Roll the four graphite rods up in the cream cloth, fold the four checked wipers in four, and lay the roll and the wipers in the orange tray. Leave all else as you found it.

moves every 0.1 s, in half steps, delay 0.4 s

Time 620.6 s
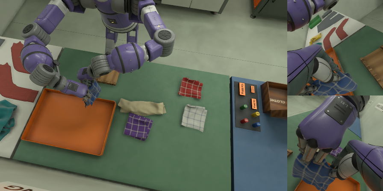C568 R426686324500600501598500481001t515535626i522551626m504552626r488547622e368654388 L430686345500600501598500482001t514463626i522448626m503447626r487453621e520641368

B502494501
B503493500
B503493500
B504492500
B504491500
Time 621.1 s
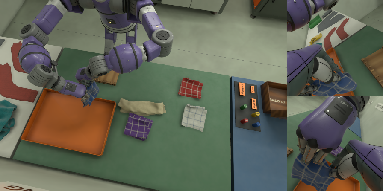C568 R423686324500600500598500481001t515535626i522551626m504552626r488547622e365654388 L427686344500600501598500482001t514463626i522448626m503447626r487453621e518641368

B504491500
B503491500
B504490500
B504489500
B504489500
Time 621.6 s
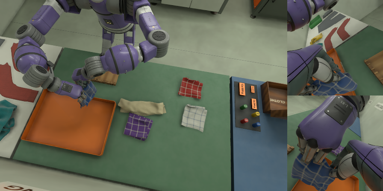C568 R418686322500600501598500481001t515535626i522551626m504552626r488547622e361654387 L422686343500600501598500482001t514463626i522448626m503447626r487453621e513641367

B504490500
B504490500
B504490500
B504490500
B504490500
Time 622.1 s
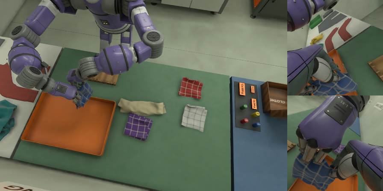C568 R412686322500600500598500481001t515535626i522551626m504552626r488547622e355654386 L417686342500600501598500482001t514463626i522448626m503447626r487453621e507641366

B504490500
B504490500
B504491501
B503492501
B503492500
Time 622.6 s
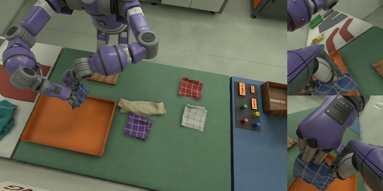C568 R407686321500600501598500481001t515535626i522551626m504552626r488547622e349654385 L412686341500600501598500482001t514463626i522448626m503447626r487453621e502641365

B503493500
B503493500
B502494500
B502495500
B502496500
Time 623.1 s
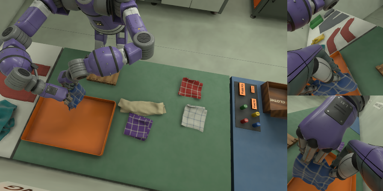C568 R403686320500600500598500481001t515535626i522551626m504552626r488547622e345654384 L407686340500600501598500482001t514463626i522448626m503447626r487453621e497641364

B501497500
B501498500
hold
B500499500
hold
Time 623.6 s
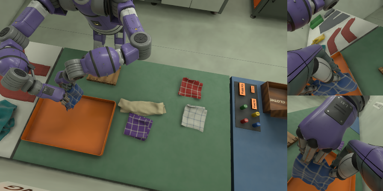C568 R400686319500600501598500481001t515535626i522551626m504552626r488547622e342654383 L405686340500600501598500482001t514463626i522448626m503447626r487453621e495641363

hold
hold
hold
hold
hold
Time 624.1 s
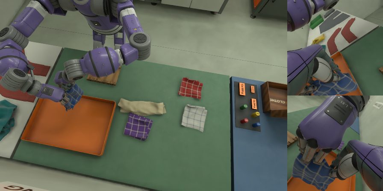C568 R400686319500600500598500481001t515535626i522551626m504552626r488547622e342654383 L404686340500600501598500482001t514463626i522448626m503447626r487453621e494641363

hold
hold
hold
hold
hold
